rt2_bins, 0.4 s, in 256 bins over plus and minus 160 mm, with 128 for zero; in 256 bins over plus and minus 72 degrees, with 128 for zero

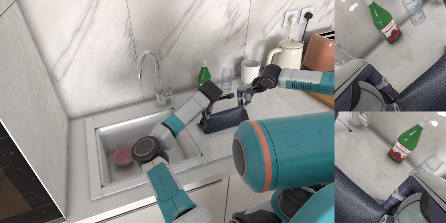R 631 -246 987, -2 6 -100, 99 11 -1, 0, tips 16 37 123, 24 53 121, 7 53 123, -8 29 66, -17 31 58. L 630 -63 986, -2 -5 -100, -100 10 1, 0, tips 16 -37 123, 24 -52 120, 7 -51 123, -8 -30 66, -17 -31 59. Camera -125 307 1653, 77 -20 -60, -31 -95 -9

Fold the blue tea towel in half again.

0 155 128 152 128 128 128 255 128 128 128 128 128 128 128 128 128 128 128 128 128 128 128 155 128 152 128 128 128 255 128 128 128 128 128 128 128 128 128 128 128 128 128 128 128
